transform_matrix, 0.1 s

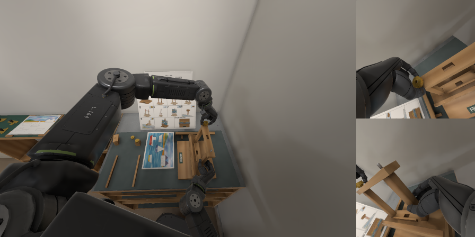R 407 -25 153, 90 36 -23, 32 -93 -20, 15, tips 13 23 105, 19 50 105, 3 51 105, -11 50 103, -23 47 92. L 560 4 262, -7 23 -97, -42 88 23, 17, tips 15 -19 104, 15 -60 106, 6 -37 53, -8 -36 47, -18 -35 43. Base. Head 17 46. Camera 130 24 722, 66 20 -72, 29 -96 0
right matrix: 0.287 0.320 0.903 0.407 -0.110 -0.925 0.363 -0.025 0.952 -0.203 -0.230 0.153; gripper: 0.015; thumb: 0.013 0.023 0.105; index: 0.019 0.050 0.105; middle: 0.003 0.051 0.105; ring: -0.011 0.050 0.103; little: -0.023 0.047 0.092
left matrix: -0.904 -0.422 -0.070 0.560 -0.426 0.876 0.226 0.004 -0.034 0.235 -0.972 0.262; gripper: 0.017; thumb: 0.015 -0.019 0.104; index: 0.015 -0.060 0.106; middle: 0.006 -0.037 0.053; ring: -0.008 -0.036 0.047; little: -0.018 -0.035 0.043
base: 0.000 0.000 0.000
head: 0.290 0.807

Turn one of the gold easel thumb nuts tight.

right matrix: 0.287 0.320 0.903 0.407 -0.112 -0.925 0.364 -0.026 0.951 -0.206 -0.230 0.153; gripper: 0.000; thumb: 0.015 0.046 0.097; index: 0.017 0.037 0.101; middle: 0.003 0.045 0.103; ring: -0.010 0.045 0.101
left matrix: -0.538 -0.839 -0.075 0.558 -0.831 0.514 0.212 0.002 -0.139 0.177 -0.974 0.263; gripper: 0.022; thumb: 0.014 -0.016 0.104; index: 0.014 -0.063 0.106; middle: 0.006 -0.038 0.058; ring: -0.008 -0.034 0.053; little: -0.018 -0.034 0.046
